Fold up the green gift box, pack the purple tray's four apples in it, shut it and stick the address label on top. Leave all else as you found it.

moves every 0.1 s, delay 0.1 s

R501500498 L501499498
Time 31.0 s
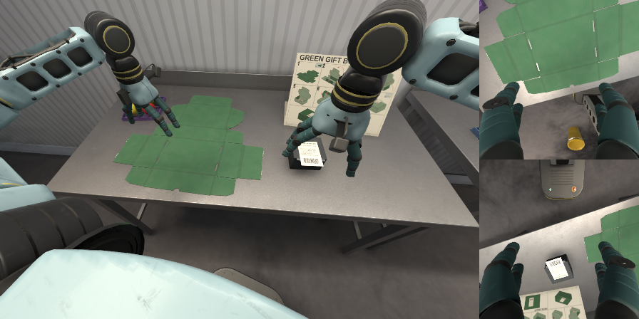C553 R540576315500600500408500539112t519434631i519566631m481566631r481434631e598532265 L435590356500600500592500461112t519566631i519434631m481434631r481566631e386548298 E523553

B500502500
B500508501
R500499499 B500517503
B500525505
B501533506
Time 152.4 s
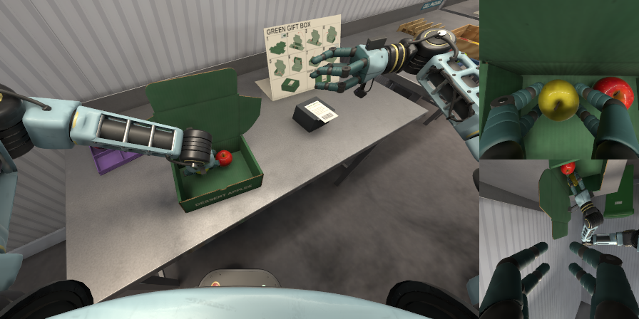C554 R545558360402521500499499400030t519476631i519523631m481523631r481477631e607561284 L464630341484590541593501536042t518529631i519471631m481470631r481530631e407545302 E500554

Lt500501500i500499500m500499500r500501500
Lt500503500i500497500m500497500r500503500
Lt500505500i500495500m500495500r500505500
Lt500506500i500494500m500494500r500506500
Lm500496500r500504500
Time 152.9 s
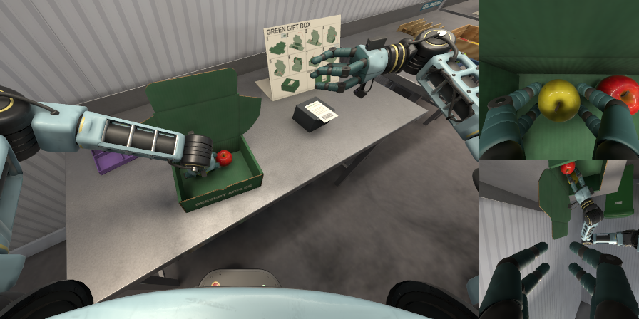C554 R545558360402521500499499400030t519476631i519523631m481523631r481477631e607561284 L464632341484590541593500536053t519534630i519465631m481465631r481535631e408546302 E500554

Li500498500
hold
hold
hold
L501482495t500503500i500497500m500496500r500503500
L501462489e494478494
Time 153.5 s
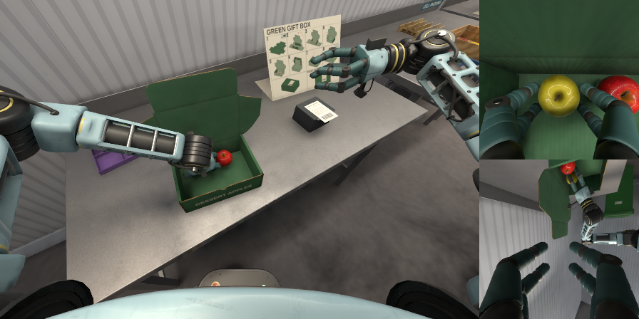C554 R545558360402521500499499400030t519476631i519523631m481523631r481477631e607561285 L464631341484590541593500536057t519537631i519463631m481464631r481537631e408546302 E500554

L496444484500501500500i500497500m500497500
L488435481500502500500
L477430482500503500500r500501500
L469428484499504500500
L462429487499505501500
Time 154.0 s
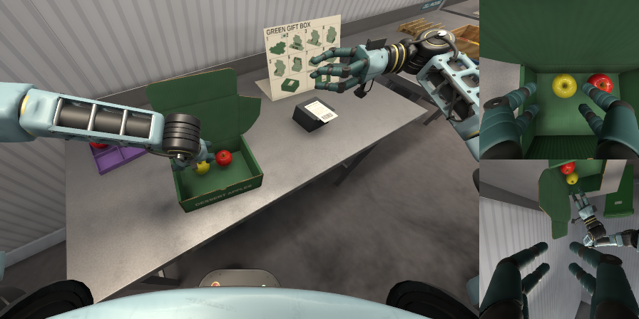C554 R545558360402520500499499400030t519476631i519523631m481523631r481477631e607561285 L460606334486590542594499533063t519539631i519460631m481460631r481539631e395533291 E500554

L457431488499506501500e460487450
L451435490499507501500
L446440493499507500500
L438451498499509500500
L430464504499510500500
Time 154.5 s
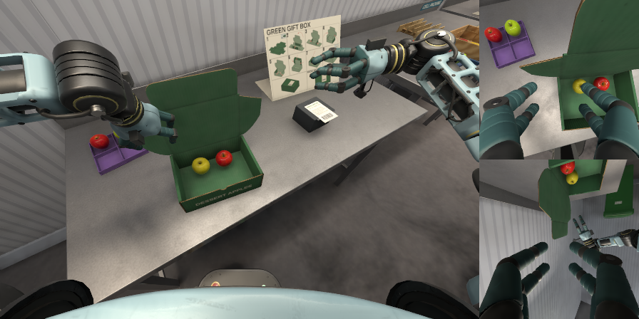C554 R545558360402521500499499400030t519476631i519523631m481523631r481477631e607561285 L440577331490590542597499524063t519539631i519460631m481460631r481540631e377533268 E500554

L424483511499510501500
L422500517499510501500
L425517522500510501500
L429530525500510501500
L433539527501509501500
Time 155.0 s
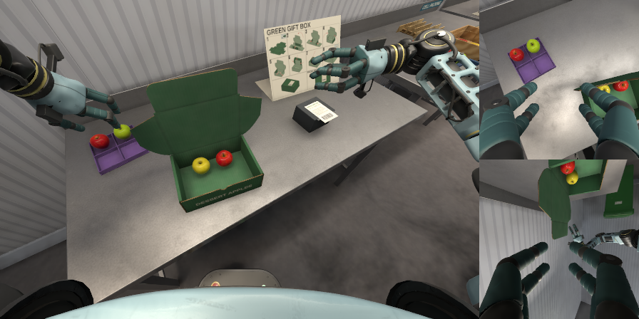C554 R546558360402521500499499400030t519476631i519523631m481523631r481477631e608561285 L412573337497591542600499509063t519539631i519460631m481460631r481540631e371544253 E500554

L437545528501509501500
L440548529501508501500
L442551529501508501500
L444552530502507501500
Re499501501 L445553531502507502500e506494528
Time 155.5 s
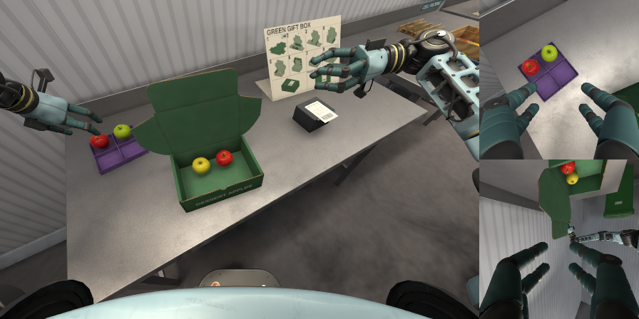C554 R546558360402521500499499400030t519476631i519523631m481523631r481477631e608561285 L385592350503591542600498495063t519539631i519460631m481460631r481540631e371549251 E500554

L446553532502508502500
L449549531502507502500
L464534522
L481517511502502502500
hold
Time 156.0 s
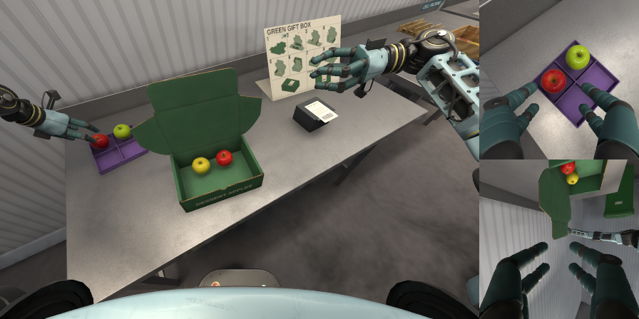C554 R546558360402521500499499400030t519476631i519523631m481523631r481477631e608561284 L364614363508590542599499484063t519539631i519460631m481460631r481540631e375547266 E500554

hold
hold
hold
hold
L501499499
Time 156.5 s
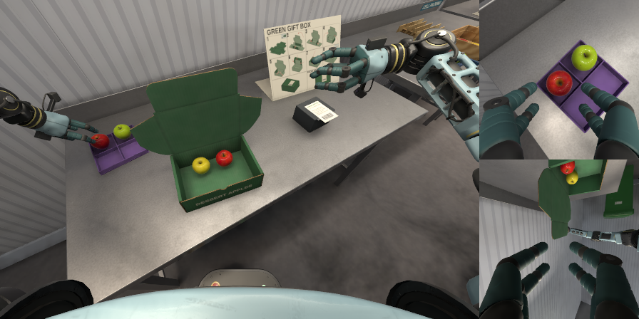C554 R546558360402521500499499400030t519476631i519523631m481523631r481477631e608561285 L362615364507590543599500484063t519539631i519460631m481460631r481540631e375548267 E500554

L502499498
hold
hold
hold
L502515507i500501500m500501500r500499500
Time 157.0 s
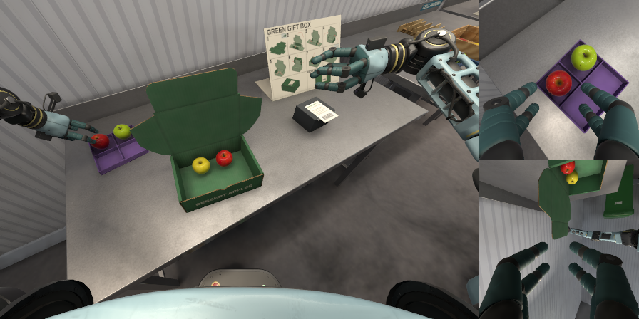C554 R546558360402521500499499400030t519476631i519523631m481523631r481477631e608561285 L362615364507590543599500484063t519539631i519460631m481460631r481540631e375548267 E500554

L503531514t500499500
L504539517t500495500i500507500m500507500r500493500
L503534516500500500500i500505500m500505500r500495500
L503524511t500495500i500505500m500505500r500495500
L502515506t500495501i500505500m500505500r500495500
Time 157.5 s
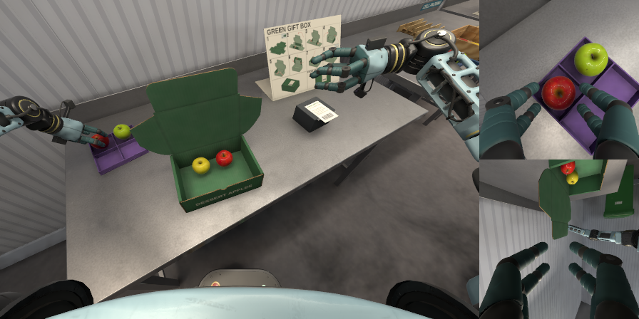C554 R545558360402521500499499400030t519476631i519523631m481523631r481477631e608561284 L363626369507590543599500484055t519536631i519464631m481464631r481536631e379552275 E500554

Lt500495501i500505500m500505500r500495500
Lt500495500i500505500m500501500r500495500
Lt500495500i500505500m500499500r500501500
Lt500499500i500502500m500502500r500498500
Lt500495498i500509498m500511498r500490498
L500498499t500490497i500517496m500519496r500482496
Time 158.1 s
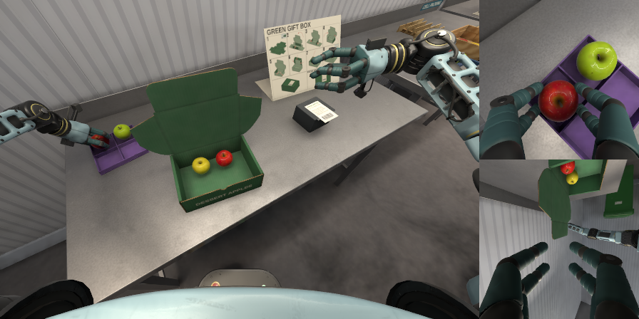C554 R545558360402521500499499400030t519476631i519523631m481523631r481477631e608561285 L363630371507590543599500484044t519529631i519469631m481466631r481533631e381554278 E500554

L500486499t500487497i500521495m500522495r500478495
L501472497r500479495
L503455489500499500500m500521495
L507445478
L519445463498497499500
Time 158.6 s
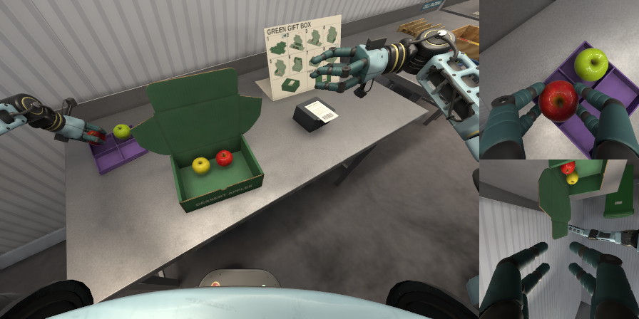C554 R546558360402521500499499400030t519476631i519523631m481523631r481477631e608561284 L363623370507590543599500484039t519527630i519472631m481468631r481530631e379550275 E500554

L531449451497496499500
L540452445496494499500
L543453444496494499500
L546453447496493499500
L549455449495493499500
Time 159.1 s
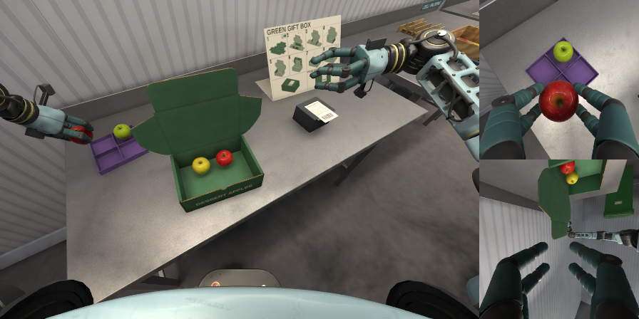C554 R546558360402521500499499400030t519476631i519523631m481523631r481477631e608561285 L376600351505591541600499491039t519527630i519472631m481468631r481530631e371549252 E500554

L553456453495492498500
L557459456494491498500
L564465462494490498500
L570472468493490499500
L576483476494490499500
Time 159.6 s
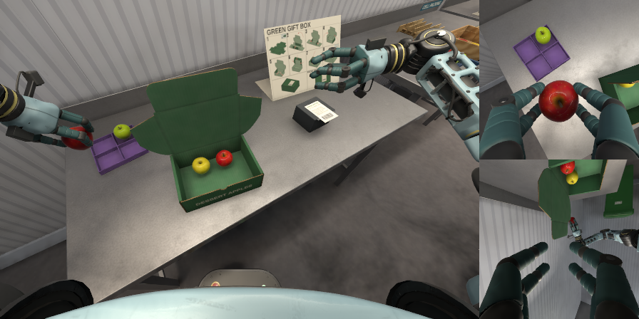C554 R545558360402521500499499400030t519476631i519523631m481523631r481477631e608561285 L399582331501593535600497504039t519527630i519472631m481468631r481530631e370552244 E500554

L580494483494490499500
L582507490494491499500e516461554
L581516495494491499500
L579524499495492499500
L578530501496493499500
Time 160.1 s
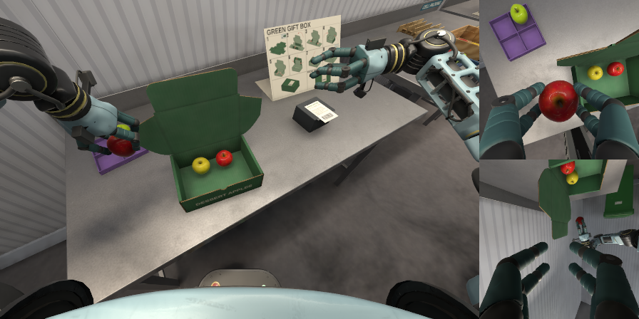C554 R545558360402521500499499400030t519476631i519523631m481523631r481477631e608561285 L433580324496596528598498519039t519527630i519472631m481468631r481530631e375538263 E500554

L576536503497494499500e552478566
L574539504497494499500
L572542504498494499500
L571544504498495499500
L570546504498495499500
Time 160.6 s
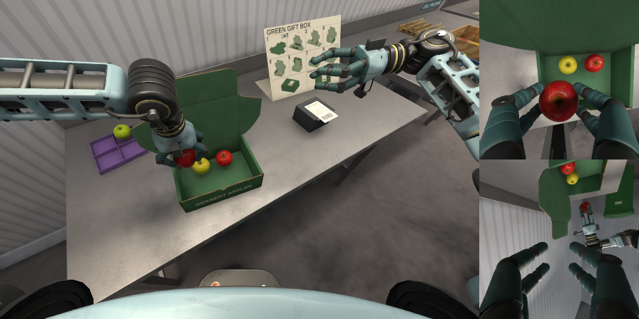C554 R545558360402521500499499400030t519476631i519523631m481523631r481477631e607561285 L465596326493597522595500530039t519527630i519472631m481468631r481530631e397529291 E500554

L566544504498496498500
L546531502499497498500
L524516500
L507505498
hold
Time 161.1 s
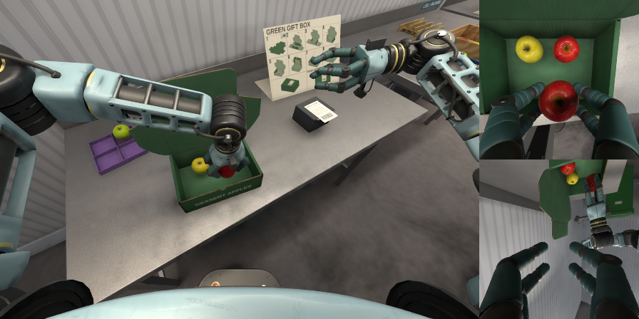C554 R545559360402521500499499400030t519476631i519523631m481523631r481477631e607561284 L488611328492598519593501536039t519527630i519472631m481468631r481530631e420535305 E500554

hold
L503518505e509508504
L506535511500501500500e515517507
L505545512e517523508
L502542510e512522506
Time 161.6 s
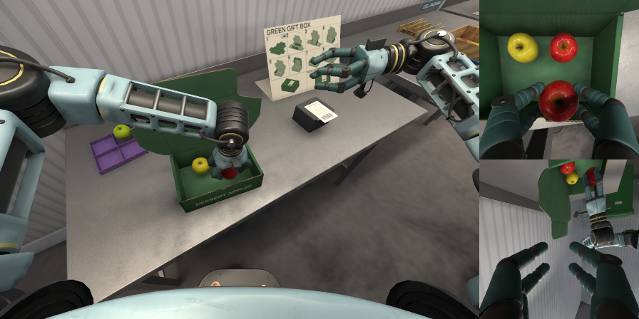C554 R545558360402521500499499400030t519476631i519523631m481523631r481477631e607561285 L490619330492598519594501535039t519527630i519472631m481468631r481530631e424540307 E500554

L499534505
L499525501t500492498i500514496m500516496r500484496
L499514499t500497499i500505499m500506499r500495499
L499506499t500501500i500499500m500499500r500501500
Lt500503500i500497500m500497500r500503500
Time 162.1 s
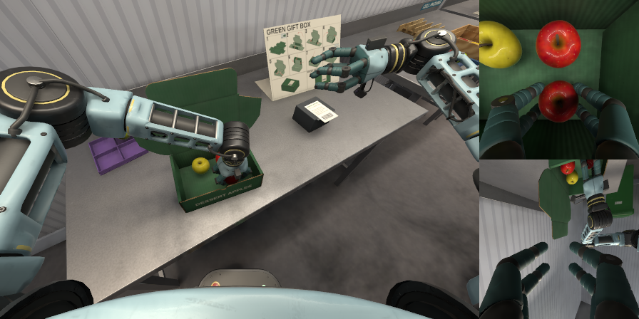C554 R545558360402521500499499400030t519476631i519523631m481523631r481477631e607561285 L491631333492598519594500535041t519528630i519471631m481468631r481530631e427544308 E500554

Lt500505500i500496500m500495500r500505500
Lt500508500i500493500m500494500r500507500
Lm500496500r500504500
Li500497500m500501500r500501500
Lt500501500m500502500
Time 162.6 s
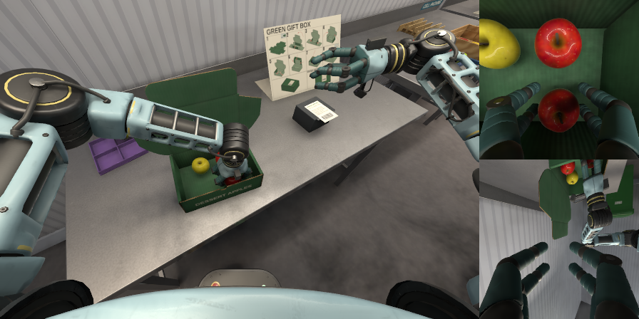C554 R545558360402521500499499400030t519476631i519523631m481523631r481477631e607561284 L490632332493598519594500535057t519536630i519464631m481462631r481537631e426545308 E500554

hold
hold
Lt500500501
hold
L498499499
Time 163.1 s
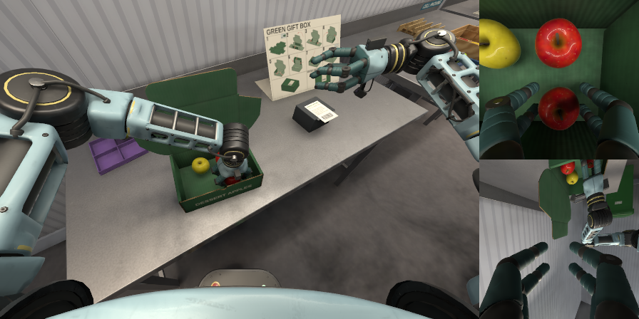C554 R545558360402521500499499400030t519476631i519523631m481523631r481477631e607561284 L490631333493598519594500535057t519537631i519464631m481463631r481537631e426545308 E500554

hold
hold
hold
L501481494t499503500i500496500m500497500r500503500
L501462488
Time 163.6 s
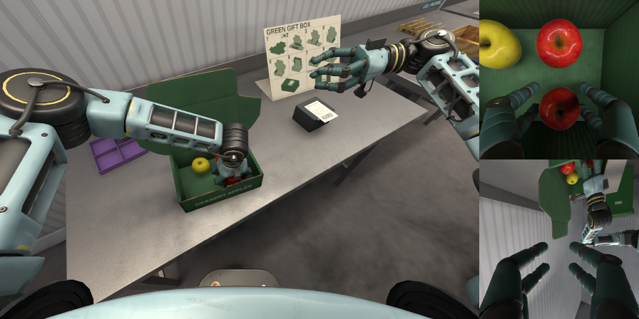C554 R545558360402521500499499400030t519476631i519523631m481523631r481477631e607561284 L490631332493598519594500535057t519537631i519463631m481463631r481537631e426545308 E500554

L494444484i500497500
L482438482t500501500
L464437484501501500500
L449440486502502501500
L440444489502503501500e440476462
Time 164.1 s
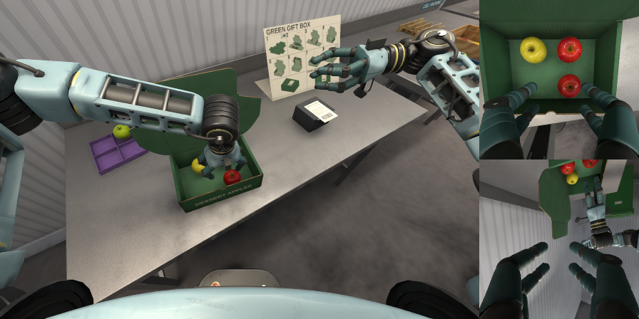C554 R545558360402520500499499400030t519476631i519523631m481523631r481477631e607561285 L480604326493597521594499534063t518540631i519460631m481461631r481539631e411531301 E500554

L436446491502503501500
L434449493502503501500
L432452495502503501500
L430456499503504502500
L427460503503504502500
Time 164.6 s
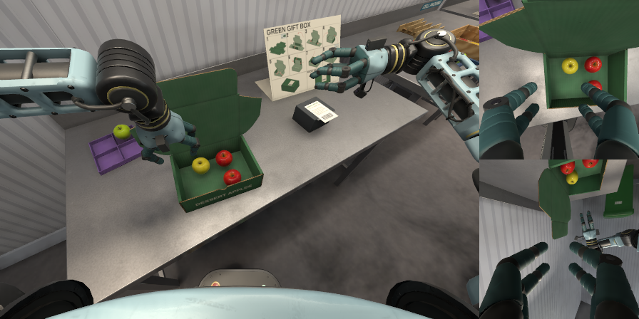C554 R545558360402521500499499400030t519476631i519523631m481523631r481477631e607561285 L452582324495596526596498529063t518540631i519460631m481461631r481539631e385529279 E500554

L424466507503504502500
L422473512504504502500
L422484519504504502500
L423495526504504502500
L426508533504504503500
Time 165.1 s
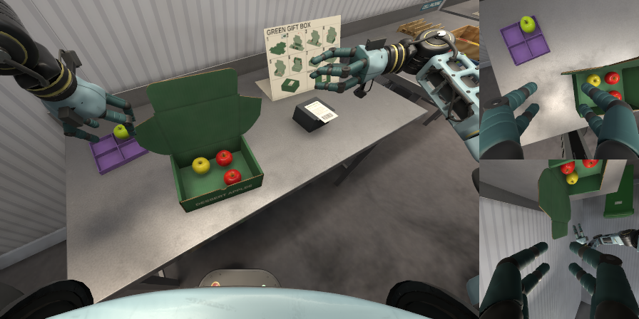C554 R546558360402521500499499400030t519476631i519523631m481523631r481477631e608561285 L423572330495595531597497522063t518540631i519460631m481461631r481539631e374538261 E500554

L431520538505505503500
L439532543505504503500
L446541546505504502500e501504504
L454547548505504502500e504498515
L460552549505503502500e506499522
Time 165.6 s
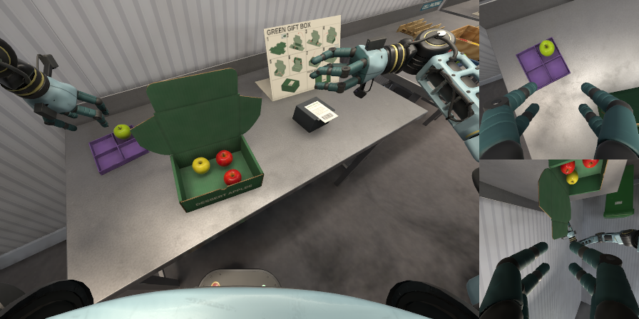C554 R545558360402521500499499400030t519476631i519523631m481523631r481477631e608561285 L394586351496593537599498515063t518540631i519460631m481461631r481539631e372544258 E500554

L466556549505503502500e510500532
L471560549505503502500
L476561549505503502500
L481559546504502502500
L488541532503502502500
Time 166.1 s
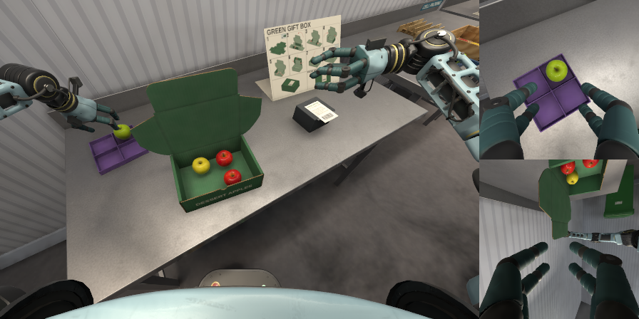C554 R545558360402521501499499400030t519476631i519523631m481523631r481477631e608561285 L382611372497591541599499510063t518540631i519460631m481461631r481539631e379546274 E500554

L494521516503501502500
hold
hold
hold
hold
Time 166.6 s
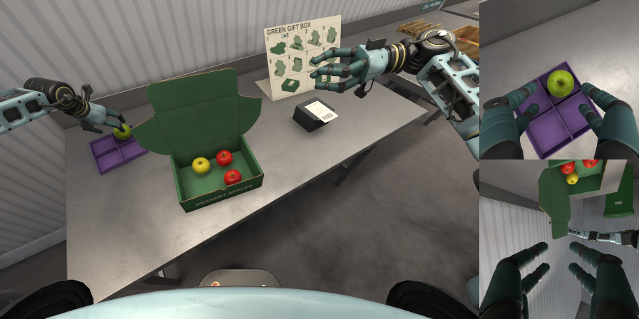C554 R546558360402521500499499400030t519476631i519523631m481523631r481477631e608561285 L380617377496590544600500509063t518540631i519460631m481461631r481539631e381548278 E500554

hold
L501500500
hold
hold
hold
L501515506t500499500i500502500m500502500r500498500
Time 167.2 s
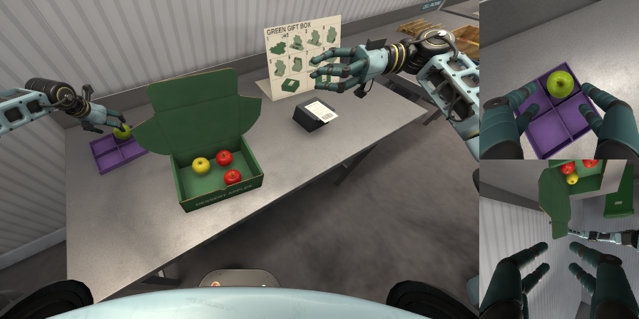C554 R545558360402521500499499400030t519476631i519523631m481523631r481477631e608561285 L380617377496590544600500509063t518540631i519460631m481461631r481539631e381548278 E500554

L502530513t500500499i500501500m500501500r500499500
L502538516t500496500i500507500m500507500r500493500
L501534515t500495500i500505500m500505500r500495500
L500524510t500495500i500505500m500505500r500495500
L500515506t500495500i500505500m500505500r500495500
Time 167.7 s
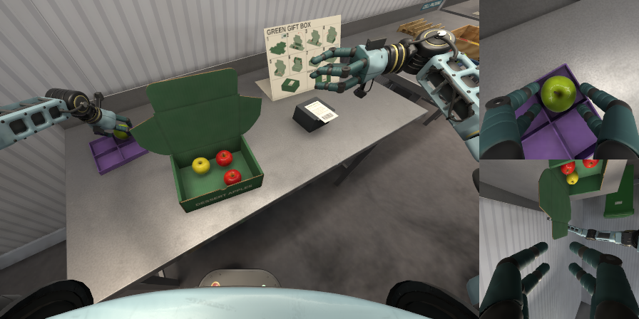C554 R545558360402521500499499400030t519476631i519523631m481523631r481477631e608561284 L380629382496590543600500509054t518536631i519465631m481465631r481534631e387555286 E500554

Lt500495500i500505500m500505500r500495500
Lt500495500i500505500m500505500r500495500
Lt500495500i500505500m500499500r500495500
Lt500501500i500499500r500499500
Lt500495499i500508499m500508499r500493499
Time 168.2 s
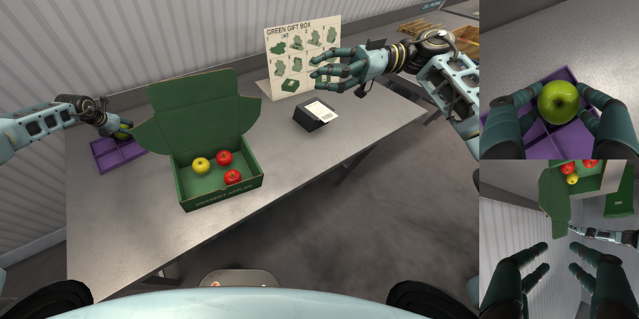C554 R545558360402521500499499400030t519476631i519523631m481523631r481477631e608561285 L380632384496590544600500509046t518531631i519469631m481469631r481530631e388556288 E500554

L500498499t500490498i500516497m500517497r500486497
L500487499t500486496i500522494m500522494r500480494
L500473497t500487497
L502457489
L505449477499499500500r500482495e481472475
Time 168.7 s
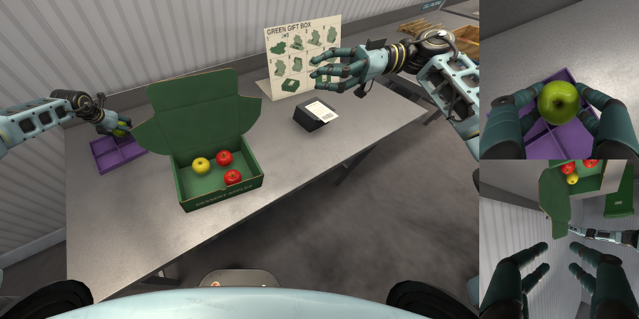C554 R545558360402521500499499400030t519476631i519523631m481523631r481477631e608561284 L380627383496590544600500509041t519529630i519471631m481471631r481527631e388554286 E500554

L514454458
L521463440498498499500
L527469430497498498500
L528469429497497498500
L529466431496497498500
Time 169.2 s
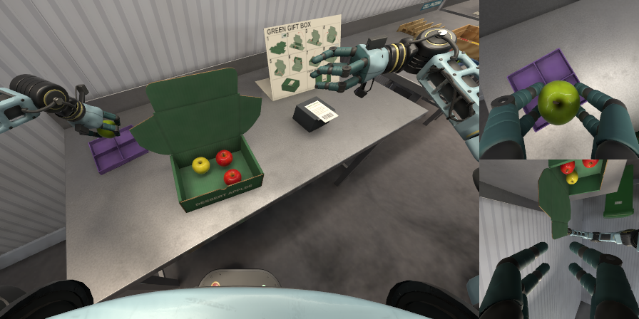C554 R546558360402521500500499400030t519476631i519523631m481523631r481477631e608561285 L387609362495590542599500512041t519529630i519471631m481471631r481527631e375545268 E500554

L530463434496497499500
L532459437495497499500
L534456441494496499500
L539454448494495498500
L545454455493494498500
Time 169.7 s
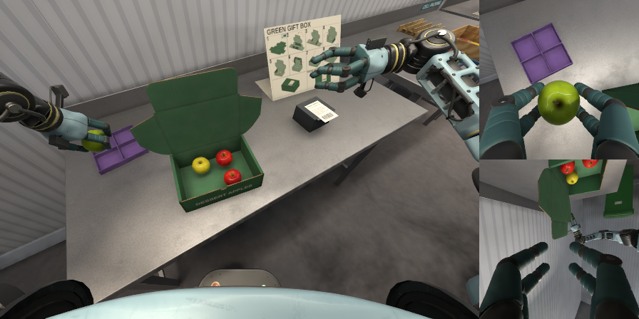C554 R545558360402521500499499400030t519476631i519523631m481523631r481477631e608561285 L401591335494592538598499517041t519529630i519471631m481471631r481527631e370551247 E500554

L556462468492494498500
L567475479492493498500e510465543
L573497490492493499500
L575515495493494499500
L573531497494495499500
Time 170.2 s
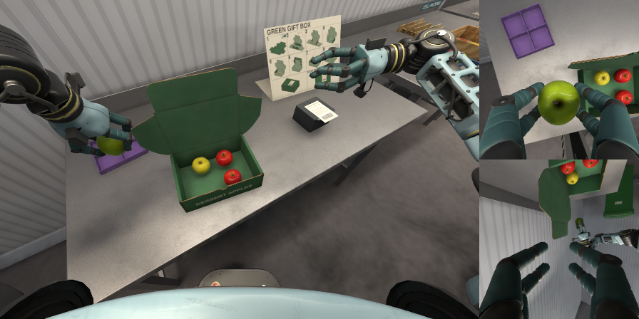C554 R545558360402521500499499400030t519476631i519523631m481523631r481477631e607561285 L430582324492596527596500528041t519529630i519471631m481471631r481527631e374538263 E500554

L570541497496496498500e534479559
L566547496497497498500e540487558
L563551494497497498500e544495556
L561553492497497498500e548504554
L557551491e549510548
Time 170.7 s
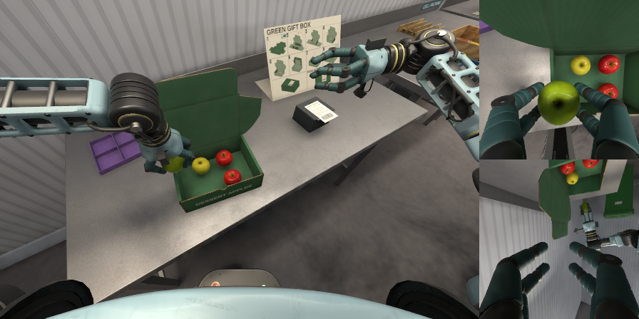C554 R545558360402521500499499400030t519476631i519523631m481523631r481477631e607561285 L456600323491597521594501534041t519529630i519471631m481471631r481527631e388532284 E500554

L540536493499499498500
L521519495
hold
hold
hold
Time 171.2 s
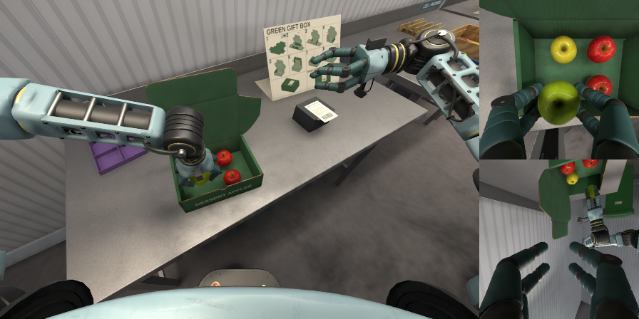C554 R545558360402521500499499400030t519476631i519523631m481523631r481477631e607561285 L469611321492598520594500535041t519529630i519472631m481471631r481527631e401535296 E500554

L502519503
L505537508
L504546509
L502543508
L500534505
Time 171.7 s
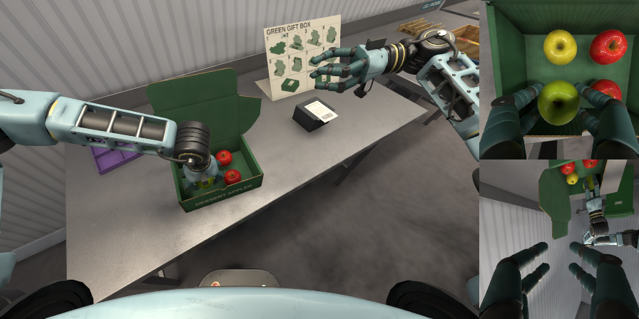C554 R545558360402521500499499400030t519476631i519523631m481523631r481477631e607561285 L471623324492598519594500535041t519529630i519472631m481471631r481527631e404540299 E500554

L499525502500500500500t500492498i500515496m500515496r500486496
L499515500t500497500i500505499m500505499r500495499
Lt500501500i500499500m500499500r500501500
Lt500503500i500497500m500497500r500503500
Lt500505500i500495500m500495500r500505500
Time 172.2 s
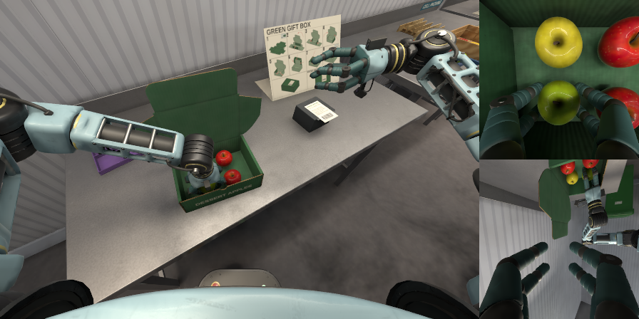C554 R545558360402521500499499400030t519476631i519523631m481523631r481477631e607561285 L471632325492598519594500535045t519530631i519470631m481469631r481529631e407546301 E500554

Lt500507500i500493500m500494500r500508500
Lt500505500
Lt500502500i500497500r500504500
Lm500499500
hold
